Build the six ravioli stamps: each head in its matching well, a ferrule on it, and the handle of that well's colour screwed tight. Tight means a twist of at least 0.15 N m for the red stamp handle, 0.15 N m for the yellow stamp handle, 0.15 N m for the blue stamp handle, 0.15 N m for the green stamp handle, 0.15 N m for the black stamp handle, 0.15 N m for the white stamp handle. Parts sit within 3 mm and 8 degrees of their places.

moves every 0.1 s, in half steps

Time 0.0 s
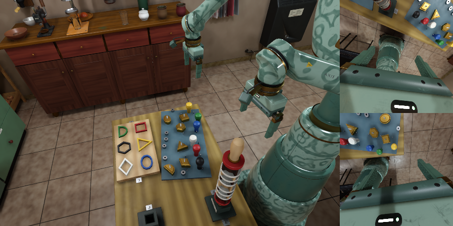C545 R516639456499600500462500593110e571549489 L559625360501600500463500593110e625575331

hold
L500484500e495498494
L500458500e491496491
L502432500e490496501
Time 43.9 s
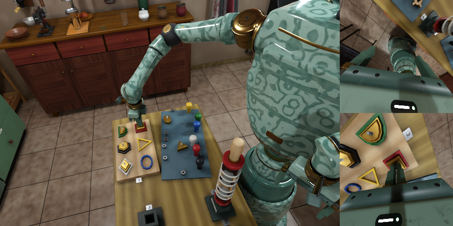C545 R450694424500600500511500599005e495597463 L581653312497600498436500577110e625586256

hold
hold
hold
R500492500
R500476500
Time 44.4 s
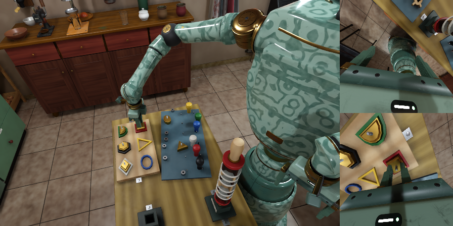C545 R450693424500600500512500599022e495597463 L581653312497600498436500577110e625586256

R504458502
R508440503
R532448513500494500500
R567480527500486500500
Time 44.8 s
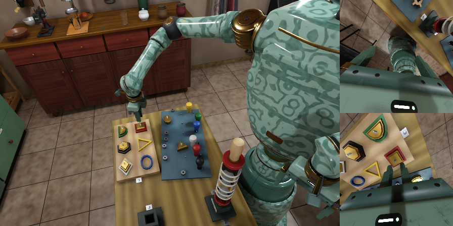C545 R453683425499600500510500599022e498592469 L581653312497600498436500577110e625586256

R593506538500480498500
R603516541500476498500
R601516539500476500500
R590516535500478500500
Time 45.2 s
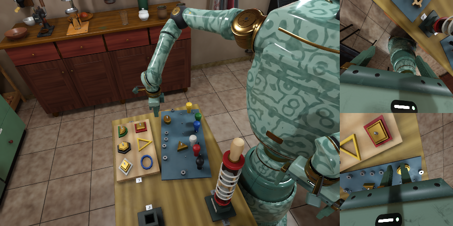C545 R474685433499600500493500600022e507585481 L581653312497600498436500577110e625586256

R567520527500486498500
R538526516500494498500
R515524506
hold
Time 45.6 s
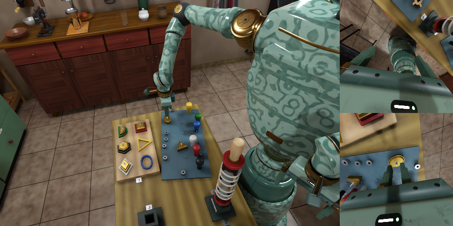C545 R484690437500600500486500599022e509584483 L581653312497600498436500577110e625586256

hold
hold
R500510500
R500522500
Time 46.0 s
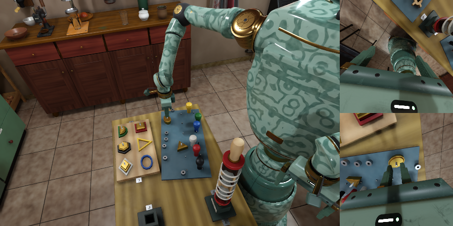C545 R484691437500600500487500599022e508585482 L581653312497600498436500577110e625586256

R500526500
R502524500
R502514500
hold
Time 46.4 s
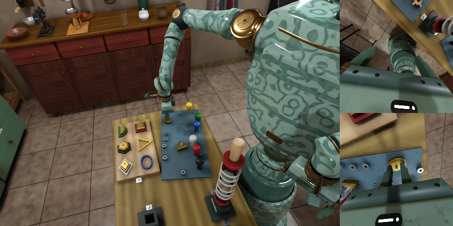C545 R484696437500600500487500599022e507588480 L581653312497600498436500577110e625586256

hold
R500498502500500500478
hold
R500500500
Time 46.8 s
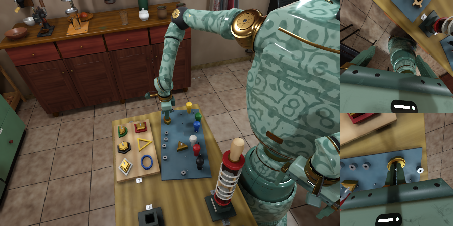C545 R484696437500600500487500599005e507588481 L581653312497600498436500577110e625586256

hold
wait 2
R500486500
R500470496
R493458477
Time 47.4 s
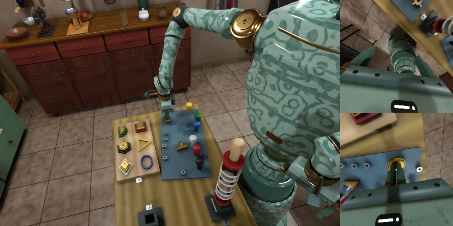C545 R484694437500600500487500599005e508586482 L580653312497600498436500577110e625586256

R485456453
R476472426500502500500
R467488403500504500500
R464494393500506500500e453538433
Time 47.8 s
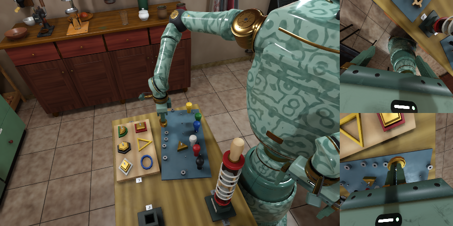C545 R479687421500600500488500599005e503590476 L581653312497600498436500577110e625586256

R464494391498506500500e451532423
R464494391498506500500
R466496393500506500500
R466496391500506502500
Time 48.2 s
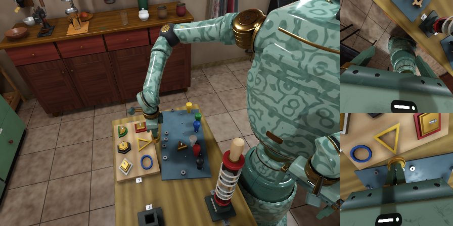C545 R471686397501600500493500600005e493597458 L581653312497600498436500577110e625586256

R466496393500506502500
R469496403
R475502418498502500500
R482512448
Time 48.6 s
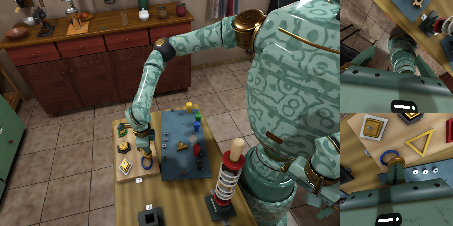C545 R464686376501600500496500600005e488602438 L581653312497600498436500577110e625586256

R491520475
R497516492
R500508500
hold
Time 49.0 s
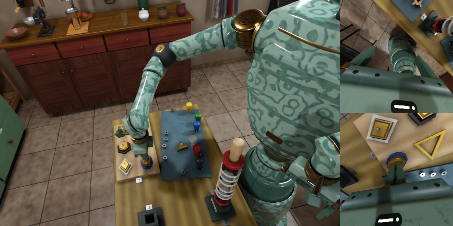C545 R462689373500600500496500600005e488605434 L581653312497600498436500577110e625586256

hold
hold
R500502502
R500504502
R502508502
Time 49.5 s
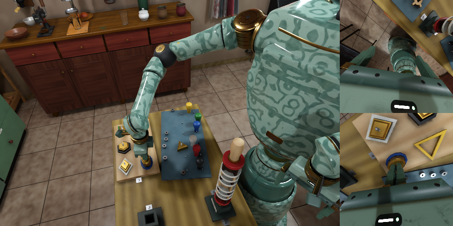C545 R462690373500600500496500600005e488605434 L581653312497600498436500577110e625586256

R502512500
R502514500
R500512500
hold
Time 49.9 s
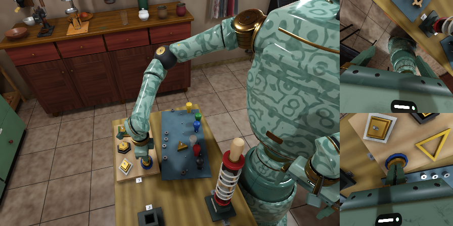C545 R463693373500600500496500600005e489607433 L581653312497600498436500577110e625586256

R500500500
hold
hold
R502500502500500500517
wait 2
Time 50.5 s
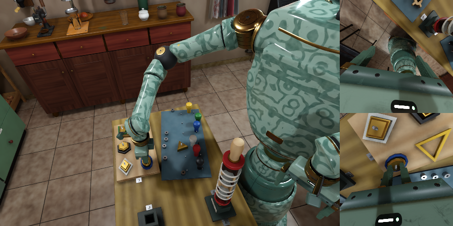C545 R463693373500600500496500600020e489607433 L581653312497600498436500577110e625586256

R500498500
R500490500
R502474500
R513460507
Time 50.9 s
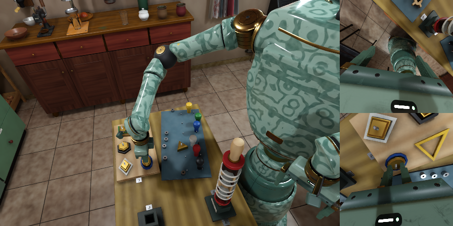C545 R463691373500600500496500600022e489605434 L581653312497600498436500577110e625586256

R530448517
R556456530
R579480544502498500500
R596502552502496500500
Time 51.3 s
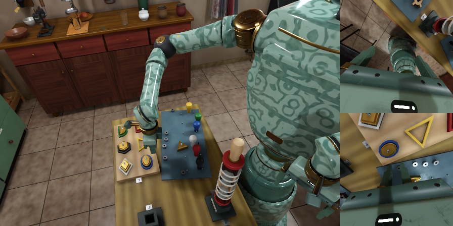C545 R472683378499600499496501600022e489600445 L581653312497600498436500577110e625586256

R604512555500494500500e516492559
R600516554e515492549
R592520548502496498500
R570522537
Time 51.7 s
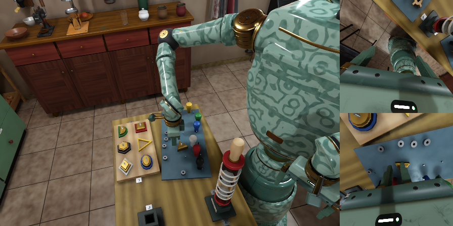C545 R496686390499600500492500600022e492599455 L581653312497600498436500577110e625586256

R543524524
R519520510
R506510503
hold
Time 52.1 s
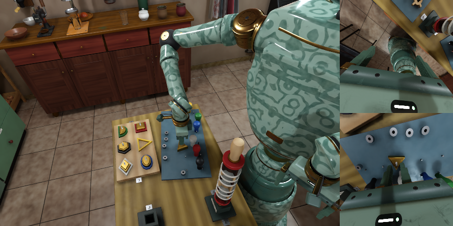C545 R501690393500600500492500600022e494601457 L581653312497600498436500577110e625586256

hold
R502510500
R502522500
R500526500
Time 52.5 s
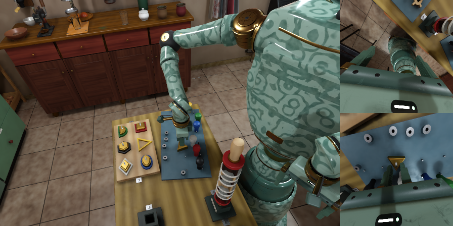C545 R502692393500600500492500600022e494602456 L581653312497600498436500577110e625586256

R498524500
R500514502
hold
R502500500
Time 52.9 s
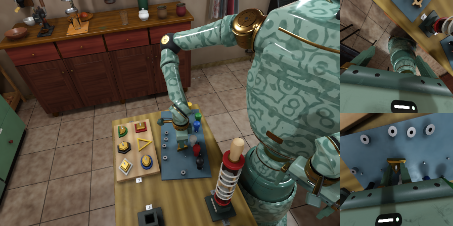C545 R502696393500600500492500600022e494604455 L581653312497600498436500577110e625586256

R502500500498500500478
hold
R500498500
hold
hold
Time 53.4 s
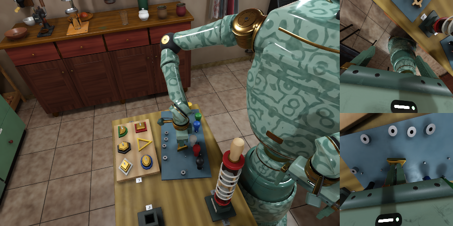C545 R502696393500600499492501600005e494604455 L581653312497600498436500577110e625586256

hold
R500484500
R494466501
R472458503500498500500
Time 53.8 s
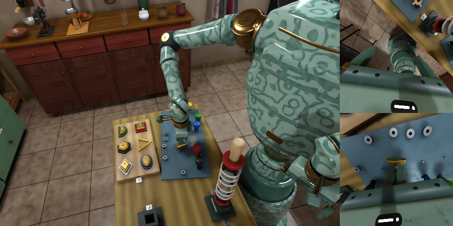C545 R500691393500600499491501600005e494602457 L581653312497600498436500577110e625586256

R444458506502494500500
R414470509500482500500
R393488512500468500500
R383494513500462500500
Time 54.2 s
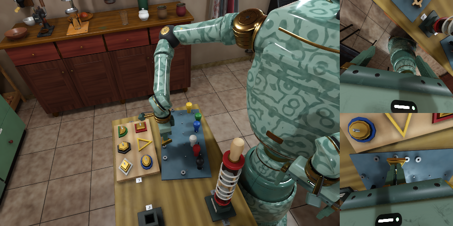C545 R480686396501600500474500597005e493598459 L581653312497600498436500577110e625586256

R382494511500462500500
R393496512500466502500
R411500510500476502500
R440510506500486502500
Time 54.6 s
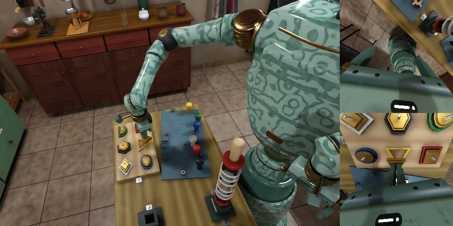C545 R458686398501600500454501589005e491598454 L581653312497600498436500577110e625586256

R468520503
R488518501
R498510500
hold
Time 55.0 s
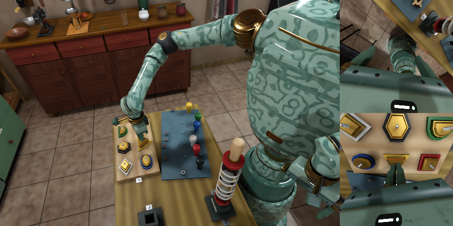C545 R455690398500600500453500588005e491600451 L581653312497600498436500577110e625586256

hold
hold
R502500502
R502504502
R502508500
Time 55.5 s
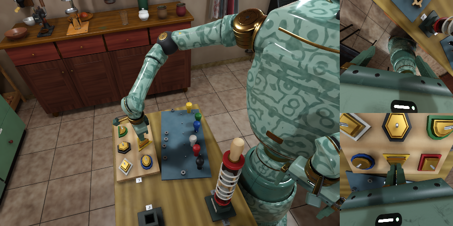C545 R456690398500600500453500588005e491601451 L581653312497600498436500577110e625586256

R500512500
R500512500
R500512500
hold
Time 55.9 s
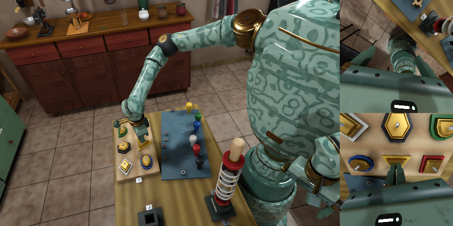C545 R456694398500600500453500588005e491602450 L581653312497600498436500577110e625586256

hold
hold
R502500500500500500517
hold
hold
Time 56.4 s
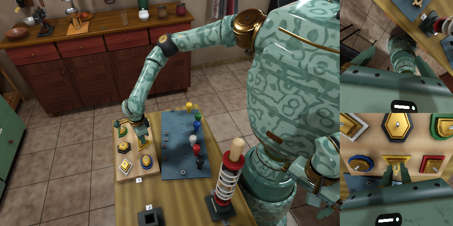C545 R456694398500600500453500588022e491602450 L581653312497600498436500577110e625586256

hold
R502492502
R507480505
R522476514500496500500
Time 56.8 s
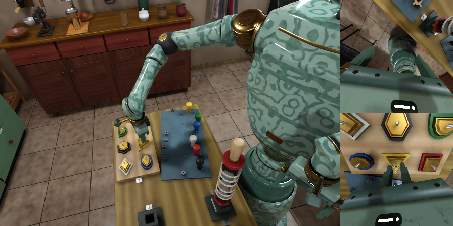C545 R457691399500600500453500588022e491601451 L581653312497600498436500577110e625586256

R547484527500490500500
R569496541500478500509
R584506551500468500500
R588510553500466498500
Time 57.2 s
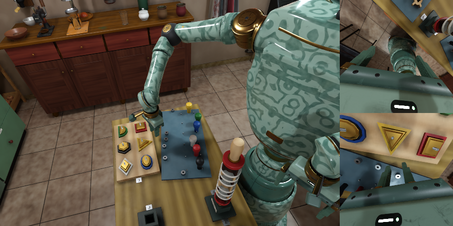C545 R470690407499600500440499580031e496597463 L581653312497600498436500577110e625586256

R579514546500472498500
R558520534500482500500
R532524519
R515520508e498502496
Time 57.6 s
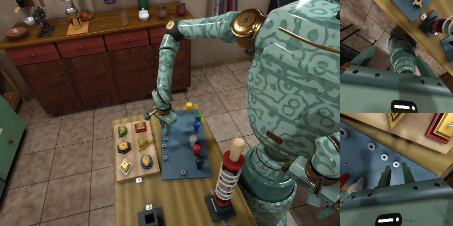C545 R484695414499600500429500570031e499596470 L581653312497600498436500577110e625586256

hold
hold
hold
R500510500
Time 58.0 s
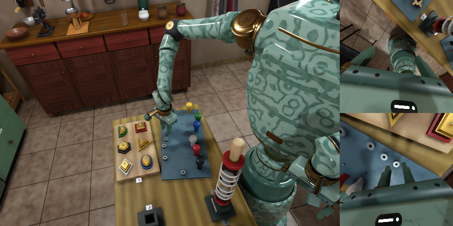C545 R484696414500600500429500571031e499596469 L581653312497600498436500577110e625586256

R500522500
R500526500
R500522500
R500514500
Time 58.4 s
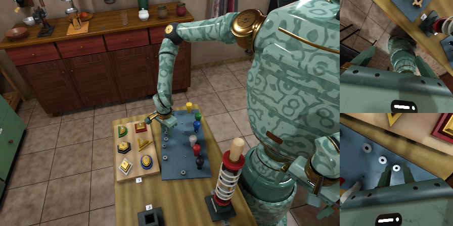C545 R484701414500600500429500571031e498598467 L581653312497600498436500577110e625586256

hold
hold
R500498502500500500469
hold
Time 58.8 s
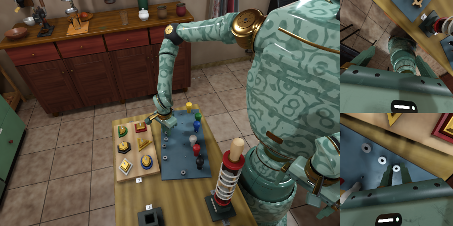C545 R484701414500600500429500571018e498599467 L581653312497600498436500577110e625586256

hold
hold
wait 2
R500484500
R496468500
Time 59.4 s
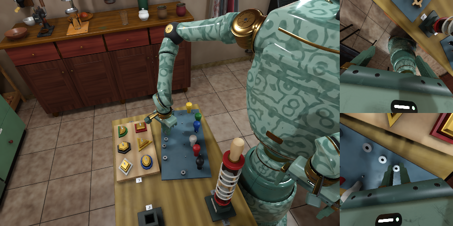C545 R483699414500600500429500571018e498598467 L581653312497600498436500577110e625586256

R478456500
R454452503
R422462506
R398474507
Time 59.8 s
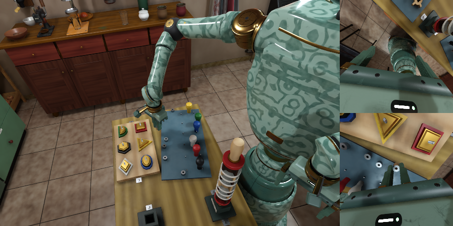C545 R470690415500600500429500571018e498594469 L581653312497600498436500577110e625586256

R388478508
R386478508500500500500
R386480508
R388480508
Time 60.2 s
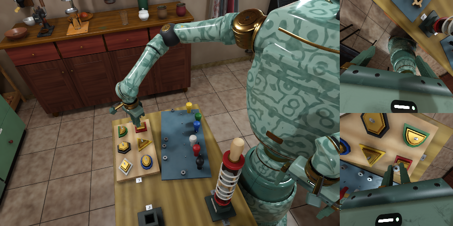C545 R445686417501600500429501570018e494596461 L581653312497600498436500577110e625586256

R398484507
R412490507
R442504506
R470518503
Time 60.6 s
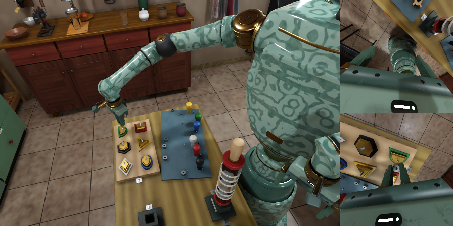C545 R429685419501600500429501570018e490601447 L580653312497600498436500577110e625586256

R488516501
R496510500
hold
hold
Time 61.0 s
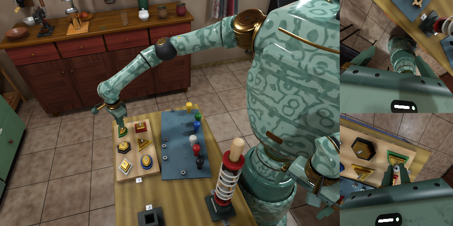C545 R428687418500600500429500570018e489603443 L581653312497600498436500577110e625586256

hold
R502502502
R500504502
R500508502
R500512500
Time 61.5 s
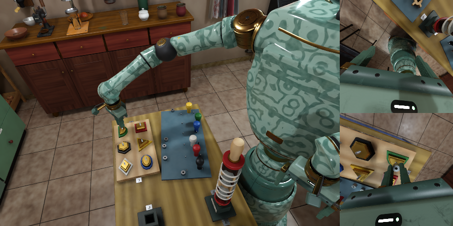C545 R428688419500600500429500570018e490604443 L581653312497600498436500577110e625586256

hold
R502502500
hold
hold
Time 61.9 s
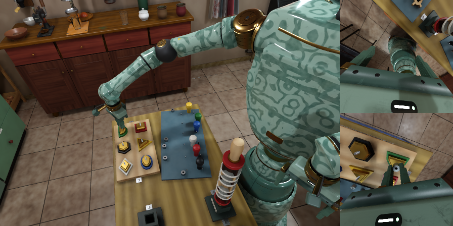C545 R428690419500600500429500570018e490604442 L581653312497600498436500577110e625586256

R500506500
R500514500
R500516500
R500514502
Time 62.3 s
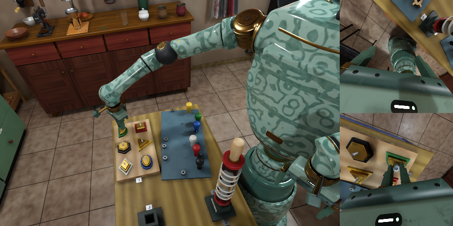C545 R428692419500600500429500570018e490606440 L581653312497600498436500577110e625586256

R502508500
hold
hold
R500500500500500500513
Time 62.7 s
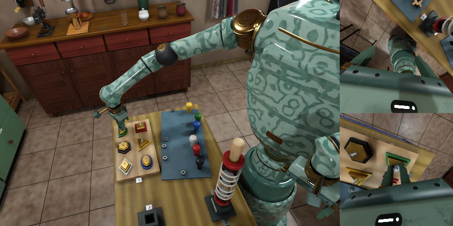C545 R428693419500600500429500570018e490607439 L581653312497600498436500577110e625586256

hold
hold
hold
R500496502
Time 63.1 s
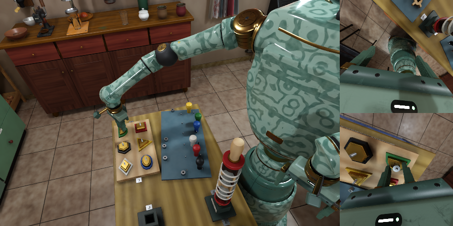C545 R428693419500600500429500570031e490607439 L581653312497600498436500577110e625586256

R502482504
R509468505e498470534
R530464517
R556468532
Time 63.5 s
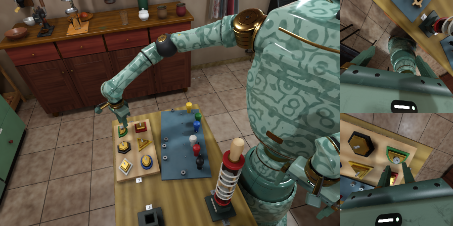C545 R432687421499600500429499570031e490601448 L580653312497600498436500577110e625586256

R580486548500504500500
R595502556500510498500
R603510559498512498500
R605512559498514498500
